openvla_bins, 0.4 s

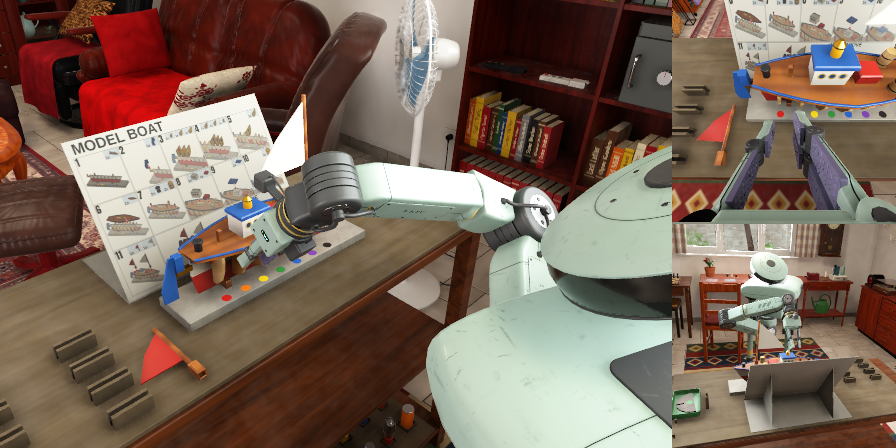R -128 48 885, -50 39 77, 70 -35 63, 24. Base. Camera 653, 2 -86 -51

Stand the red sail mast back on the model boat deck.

81 174 95 91 147 95 50 128 128 128
